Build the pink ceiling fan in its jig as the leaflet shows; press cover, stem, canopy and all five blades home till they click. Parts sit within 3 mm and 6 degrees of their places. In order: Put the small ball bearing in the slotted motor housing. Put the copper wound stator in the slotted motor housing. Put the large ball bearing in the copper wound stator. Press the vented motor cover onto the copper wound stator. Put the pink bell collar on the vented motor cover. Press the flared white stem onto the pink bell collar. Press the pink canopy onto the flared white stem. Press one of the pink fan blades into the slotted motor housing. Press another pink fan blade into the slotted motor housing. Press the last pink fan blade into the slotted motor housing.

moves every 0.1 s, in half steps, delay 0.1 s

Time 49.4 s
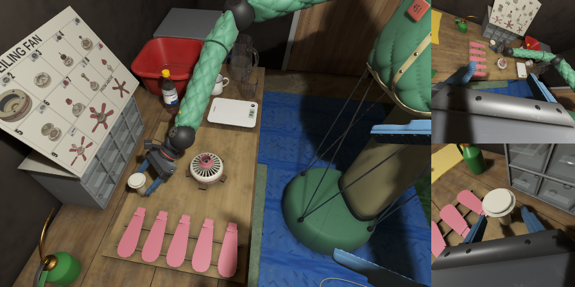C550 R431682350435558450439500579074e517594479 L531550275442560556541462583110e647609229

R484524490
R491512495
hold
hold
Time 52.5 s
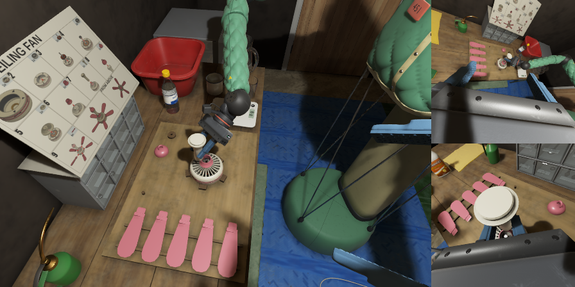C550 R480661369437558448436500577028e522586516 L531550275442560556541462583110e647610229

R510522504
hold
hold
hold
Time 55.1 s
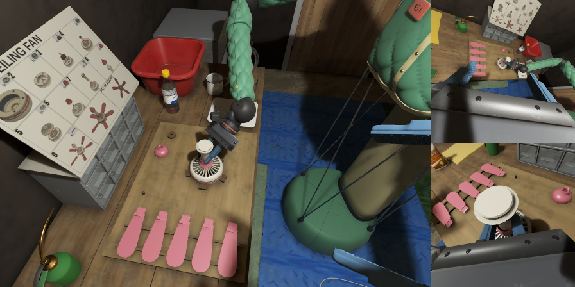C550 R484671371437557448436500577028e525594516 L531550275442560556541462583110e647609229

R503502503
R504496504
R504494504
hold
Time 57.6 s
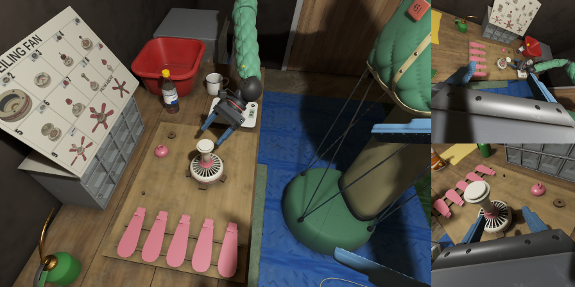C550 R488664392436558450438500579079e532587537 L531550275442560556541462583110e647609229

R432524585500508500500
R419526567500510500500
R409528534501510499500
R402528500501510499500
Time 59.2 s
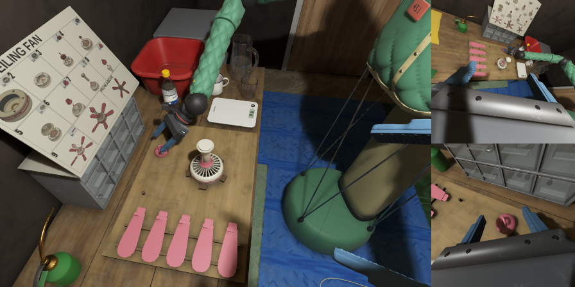C550 R438681396430560463453500588079e524590518 L531550275442560555541462583110e647609229

R501500501
hold
R501502501
R501516501
R500530500
R501540499
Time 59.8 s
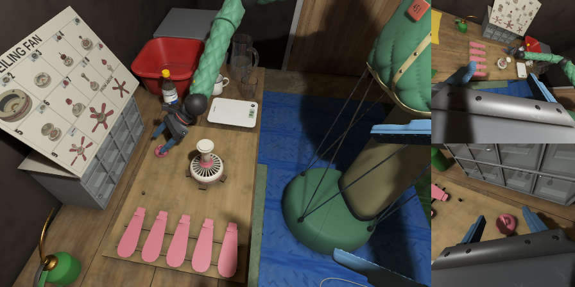C550 R438682396430560463453500588079e524591518 L531550275442560556541462583110e647609229

R501540499
R501538501
R503528503
R503516503
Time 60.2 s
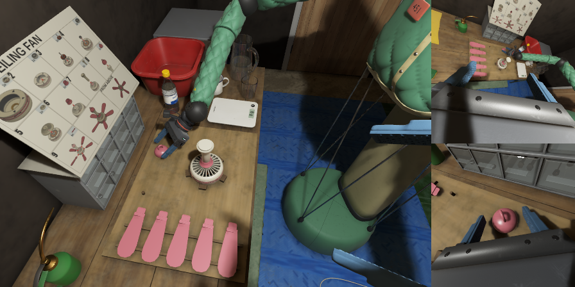C550 R437691396430560462453500588079e525597515 L531550275442560556541462583110e647609229

hold
R501500501
R501500501500500500460
R501500501500500500460
R501500501500500500460
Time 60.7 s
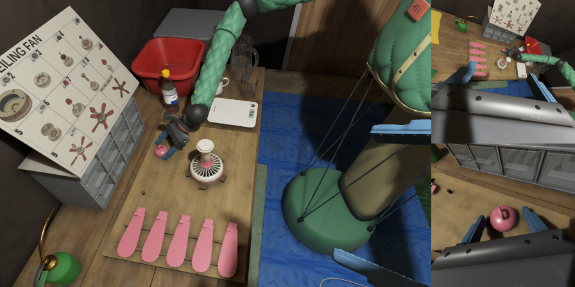C550 R438693396430560463453500588079e526598515 L531550275442560556541462583110e647610229

R501500501500500500460
R501500501500500500460
R501500501500500500490
R503500503500500500490
R503500503500500500490
hold
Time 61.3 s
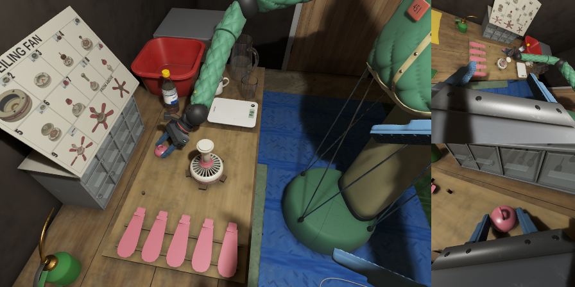C550 R438693396430561463453500588056e525598515 L531550275442560556541462583110e647609229

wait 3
R501476501
R501448501
R500420503
R501402501
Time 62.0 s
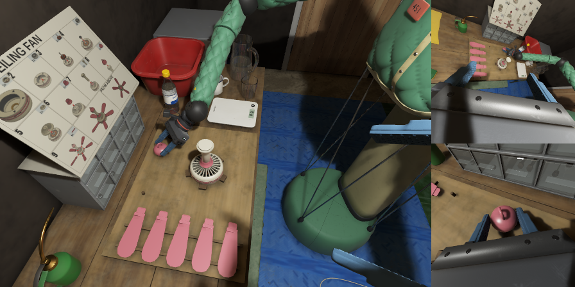C550 R438687396430561463453500588056e525594516 L531550275442560556541462583110e647609229

R507394498
R515396495500498500500
R536408485500496500500
R559424471500492500500
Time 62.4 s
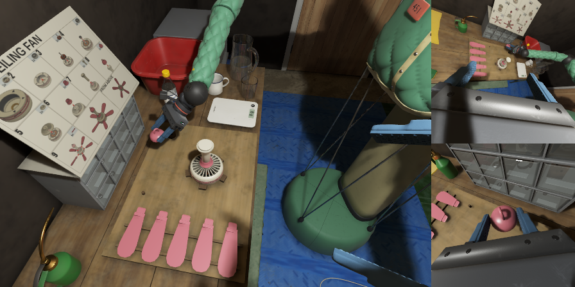C550 R439665395430561463453500588056e522579521 L531550275442560556541462583110e647610229

R578444462500490500500
R590460459500488500500
R595468456499488501500
R597468454499488501500
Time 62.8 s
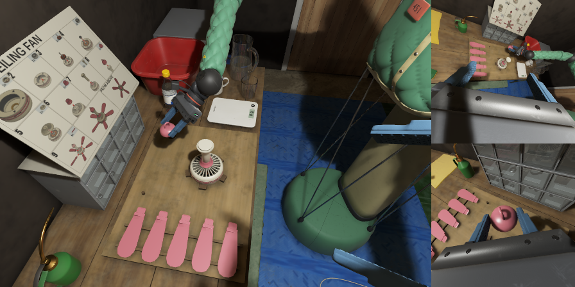C550 R455652388433561458447500585056e522572524 L531550275442560556541462583110e647610229

R594470454500488500500
R593472456500488500500
R587482459499488499500
R574498466499490499500
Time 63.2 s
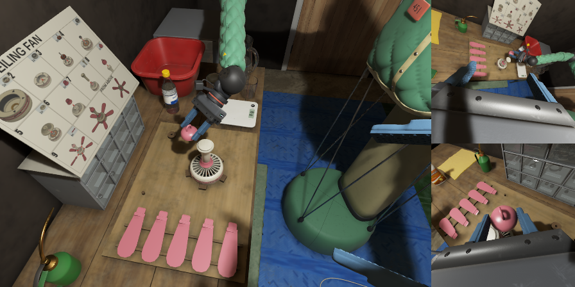C550 R475645377436560452440499580056e521571522 L531550275442560556541462583110e647609229

R543520481
R520534494500498500500
R503526503
hold
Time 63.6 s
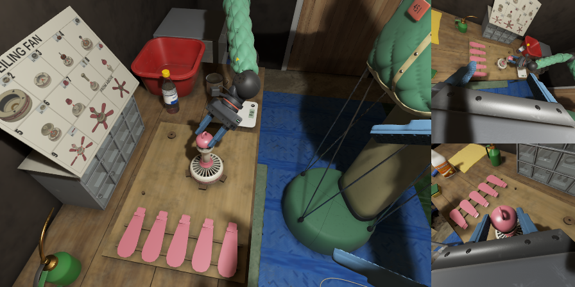C550 R485648372439560449436500577056e521574519 L531550275442560556541462583110e647609229

hold
hold
R501500501
hold
hold
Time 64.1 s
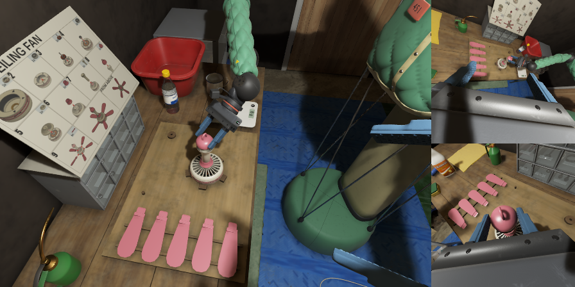C550 R485649372439560449436500577056e521575519 L531550275442560556541462583110e647609229

hold
R501508501
R501516501
R501520501
R501516501
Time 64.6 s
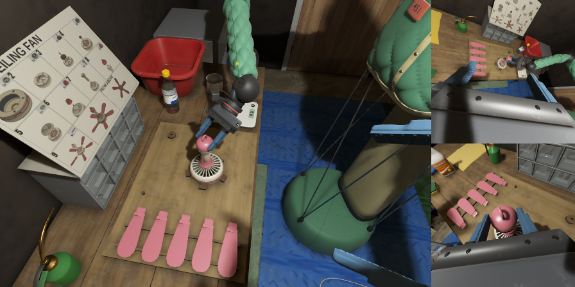C550 R485652372439561449436500577056e521576519 L531550275442560556541462583110e647609229

hold
R503504503
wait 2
R501510501
R500514500
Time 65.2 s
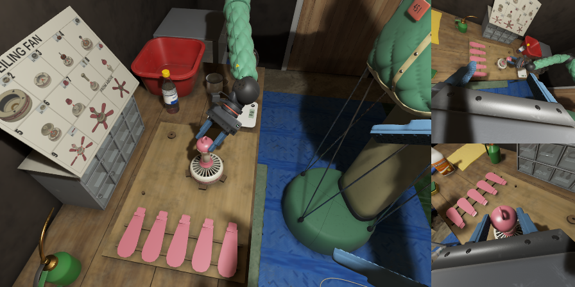C550 R485653372439560449436500577056e521578519 L531550275442560556541462583110e647609229

R499520501
R499524501
hold
hold
